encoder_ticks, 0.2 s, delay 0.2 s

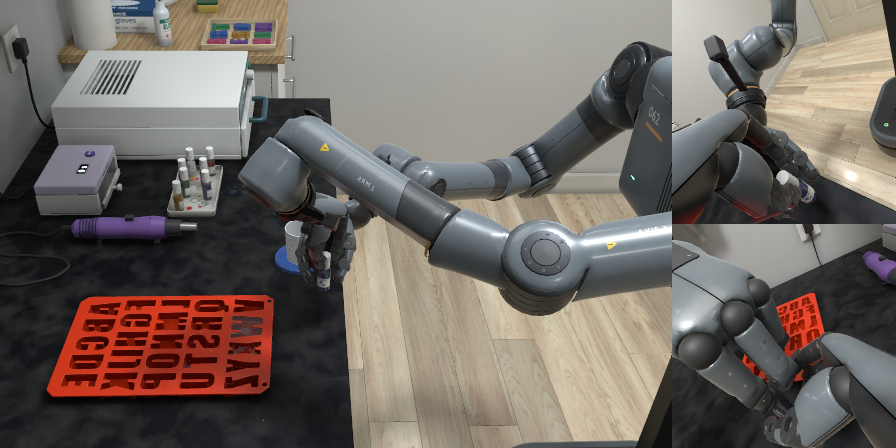R joints 20 26 -28 109 35 -52 80, 616 -16 101, 8 86 -50, 96 -19 -19, 17, tips 17 23 123, 26 69 125, 6 44 75, -13 40 67. L joints 74 20 -44 55 99 -97 -78, 614 -11 139, 0 -1 -100, 56 83 -1, 7, tips 17 -31 124, 24 -56 125, 6 -54 124, -14 -43 56. Torso joints 602. Camera 642 875 808, -4 -82 -57, -100 4 2
2275,2346,1729,3290,2445,1459,2958,17,17,23,123,26,69,125,6,44,75,-13,40,67,2894,2279,1553,2670,3179,945,1165,7,17,-31,124,24,-56,125,6,-54,124,-14,-43,56,602

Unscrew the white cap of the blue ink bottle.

2274,2346,1730,3290,2445,1460,2957,9,17,29,123,25,64,125,6,44,74,-13,40,67,2894,2279,1553,2670,3179,946,1166,0,18,-40,121,23,-49,122,6,-53,124,-14,-43,56,602
